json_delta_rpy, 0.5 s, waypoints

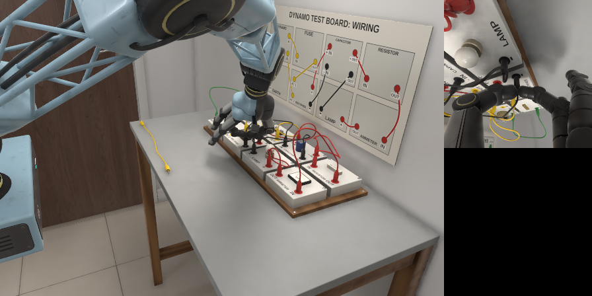R 728 119 79, 12 41 -90, -88 47 10, 0, tips 0 -13 158, 30 97 176, 0 10 161, -30 94 176. Camera 241 -652 503, 42 79 -46, 89 -46 0

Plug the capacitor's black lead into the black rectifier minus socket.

{"arm": {"position": {"x": 0.1, "y": 0.0, "z": -9.1}, "rotation": {"roll": -0.1, "pitch": 0.3, "yaw": 0.0}, "thumb": {"thumb_x": 0.0, "thumb_y": 0.0, "thumb_z": -0.1}, "index": {"index_x": 0.0, "index_y": 0.2, "index_z": -0.1}, "middle": {"middle_x": 0.0, "middle_y": -0.4, "middle_z": 0.4}, "ring": {"ring_x": 0.0, "ring_y": 0.1, "ring_z": -0.1}}}
